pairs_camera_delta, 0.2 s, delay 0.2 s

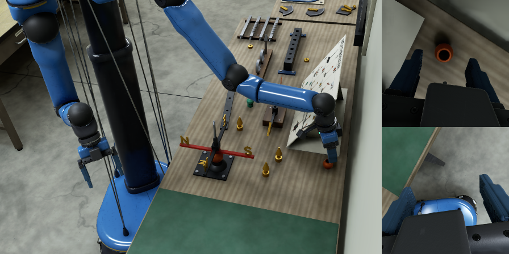R -277 163 1441, 29 91 31, -91 36 -20, 94. L 485 86 1553, 30 71 64, 3 67 -74, 64. Base. Camera 1214, -9 -74 -66

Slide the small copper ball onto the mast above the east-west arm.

R: position x=+0 y=+0 z=+0 | L: position x=+2 y=+26 z=+24 rotation rx=-0.3 ry=+0.3 rz=-0.3 grip=-8
